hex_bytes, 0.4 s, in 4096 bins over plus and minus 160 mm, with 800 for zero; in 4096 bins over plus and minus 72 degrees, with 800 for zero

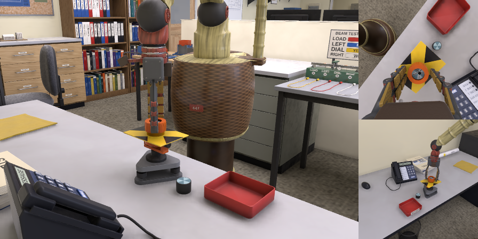R -65 277 849, 0 100 1, 2 1 -100, 70. Camera 441, 0 30 95, 100 0 0

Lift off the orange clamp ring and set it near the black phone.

80A7FC8077F77FC81377E
